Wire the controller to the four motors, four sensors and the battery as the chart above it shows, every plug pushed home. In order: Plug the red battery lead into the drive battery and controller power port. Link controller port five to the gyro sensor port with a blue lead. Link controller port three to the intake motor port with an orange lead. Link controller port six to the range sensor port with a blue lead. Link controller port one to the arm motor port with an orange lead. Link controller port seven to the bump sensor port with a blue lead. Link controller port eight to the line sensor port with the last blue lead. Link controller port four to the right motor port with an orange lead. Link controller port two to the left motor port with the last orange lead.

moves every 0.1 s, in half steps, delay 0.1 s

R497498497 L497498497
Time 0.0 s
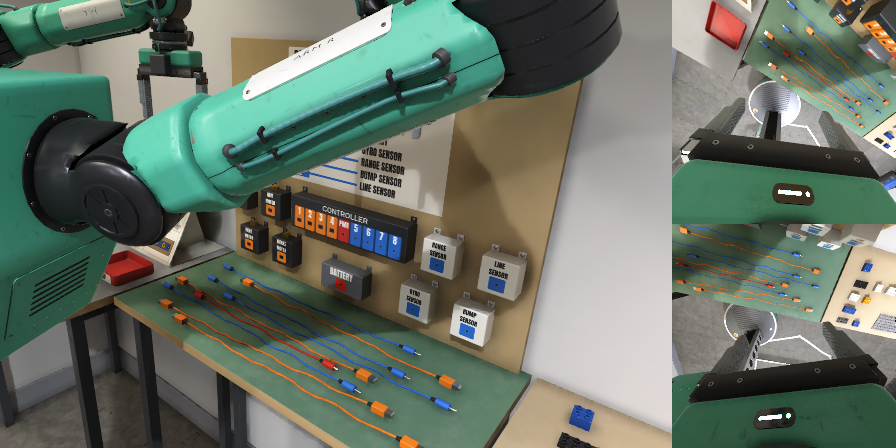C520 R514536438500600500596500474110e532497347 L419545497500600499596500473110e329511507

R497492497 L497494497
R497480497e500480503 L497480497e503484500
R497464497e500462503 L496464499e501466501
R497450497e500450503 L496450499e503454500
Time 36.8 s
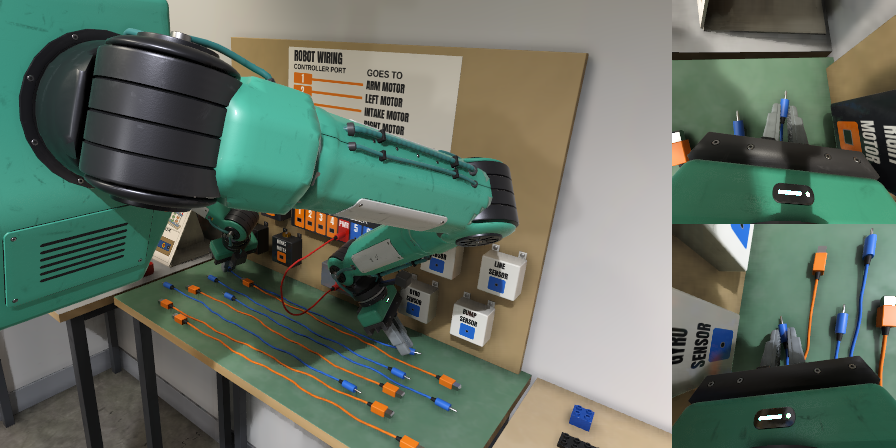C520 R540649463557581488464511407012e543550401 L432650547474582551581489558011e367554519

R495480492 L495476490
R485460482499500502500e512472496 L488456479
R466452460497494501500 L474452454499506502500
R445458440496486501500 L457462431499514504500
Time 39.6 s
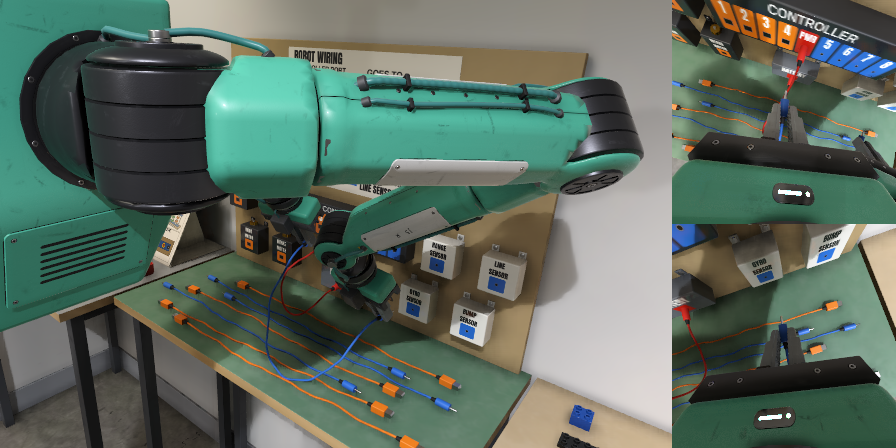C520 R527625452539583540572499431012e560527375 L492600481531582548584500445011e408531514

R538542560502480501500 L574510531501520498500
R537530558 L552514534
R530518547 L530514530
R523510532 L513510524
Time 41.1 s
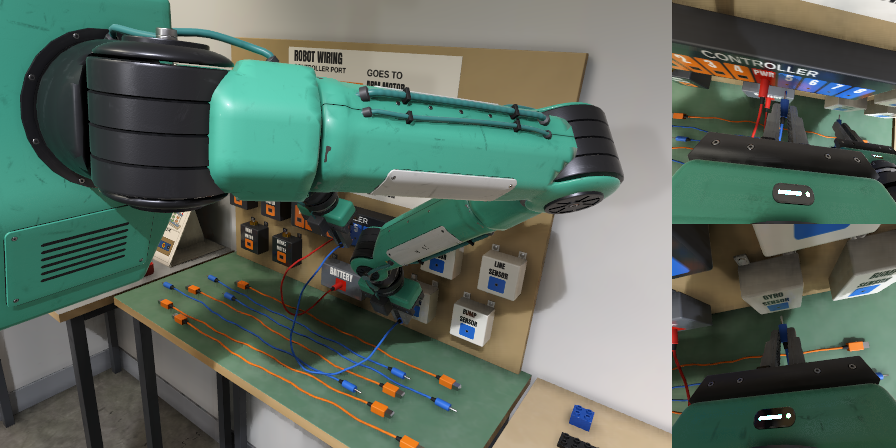C520 R537633466535582544578500438012e558530380 L506604489536582545578500438011e411532513

hold
R500496500
R501494503500498500500
R502494505501496498500
R504496508
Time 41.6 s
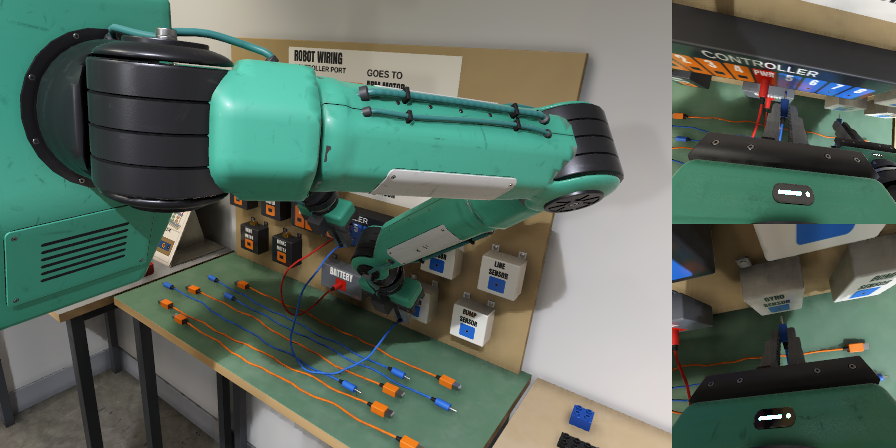C520 R538632467535582545579500439012e558530380 L506604489536582545578500438011e411532513

R504498508
R505498508
R504498508
R503496510
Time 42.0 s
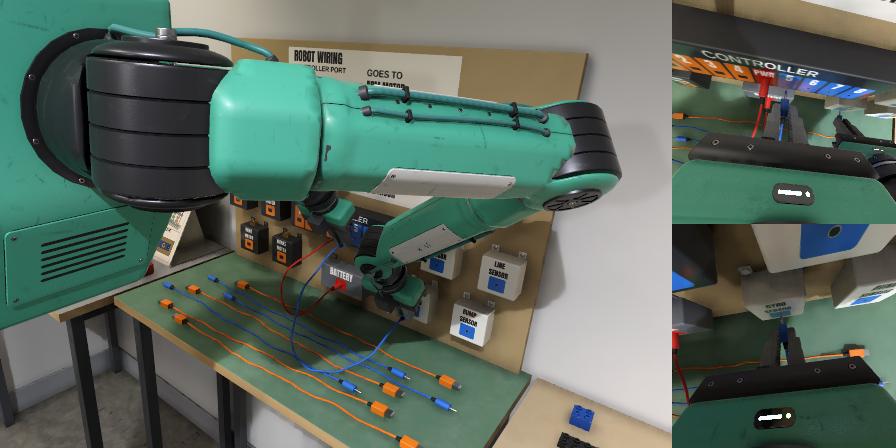C520 R539633469535582545579500439012e558530381 L506604489536582545578500438011e411532513

R503496510
R507498511
R507500511
R507500511
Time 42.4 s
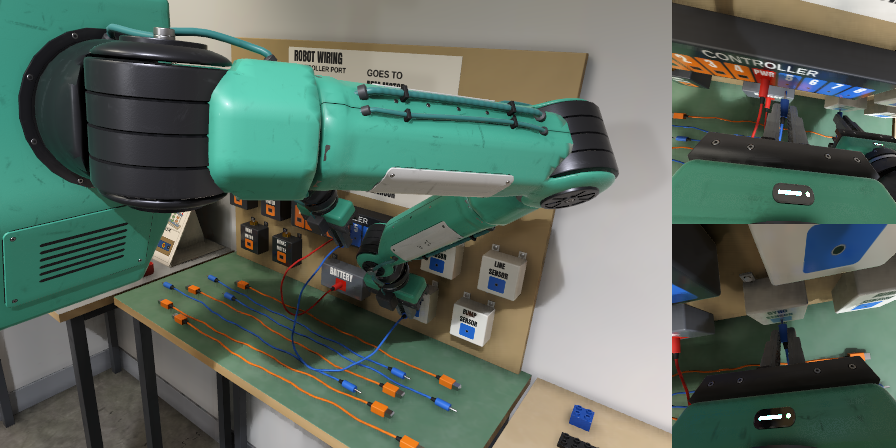C520 R540632470535582545579500439012e557529381 L506604489536582545578500438011e411532513

R507500511
R509498512
R510498514
R511498517
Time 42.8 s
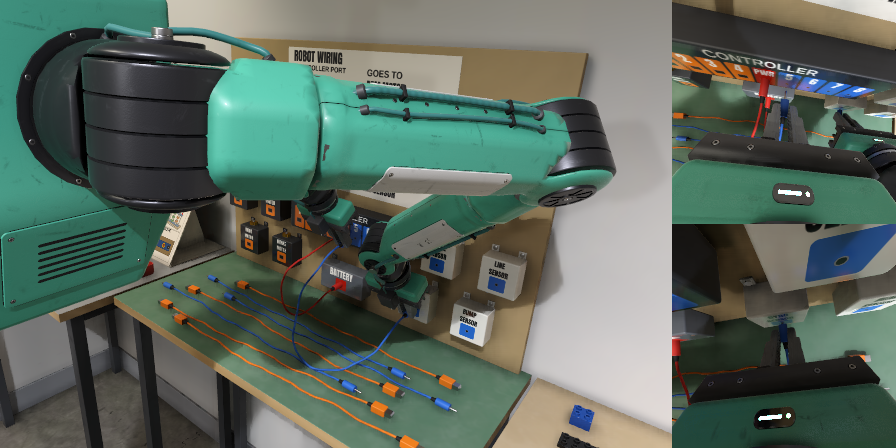C520 R541632471535583545579500439012e557529382 L506604489536582545578500438011e411532513

R511498517
R513498517503500499500
R500498500501500498500
R500498500503500497500
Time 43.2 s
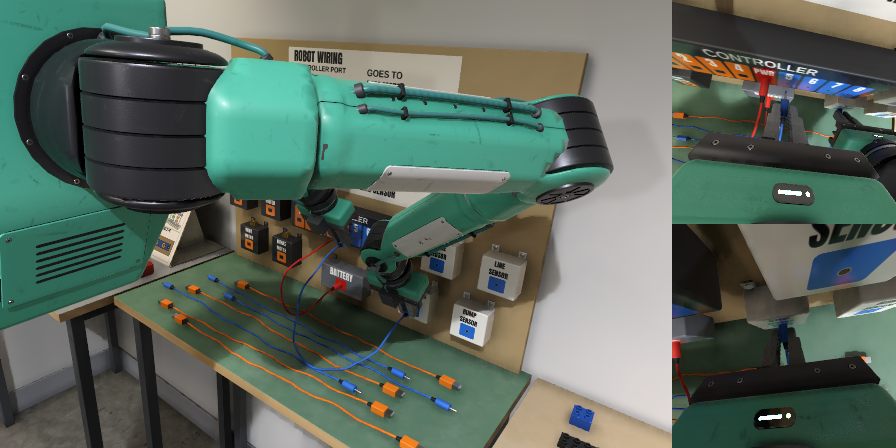C520 R541632472534583544579499439012e557529383 L506604489536581545578500438011e411532513

hold
hold
R499498502
hold
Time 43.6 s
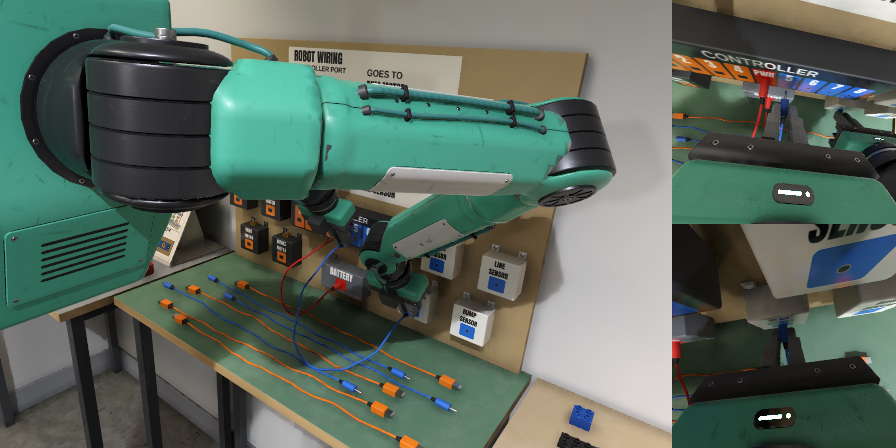C520 R541632472535583544579500439012e557529382 L506604489536582545578500438011e411532513

R499498502503500499514
R500498500503500499507 L497500501
L499500502
L501500504
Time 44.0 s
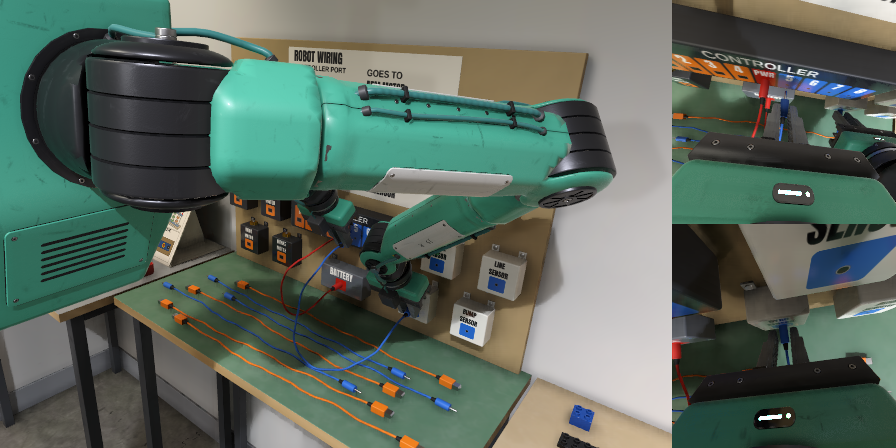C520 R541632472535582545579500439019e557530382 L506604489536582545578500438011e411532513

R496498499 L502498507
L504498508
L505498508
L505498508
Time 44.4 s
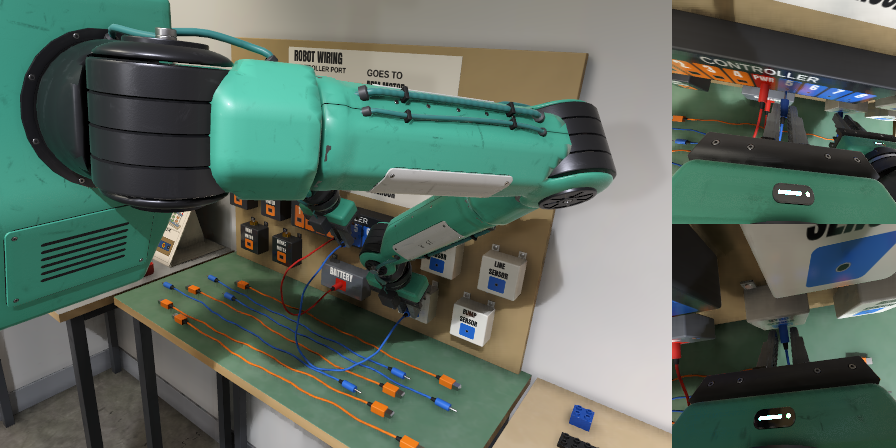C520 R541632472535582545579500439019e557530382 L508604491536582545578500438011e412532513

L504498508
R495494496 L505498510
R494492494 L506500513
R493490491 L506498513
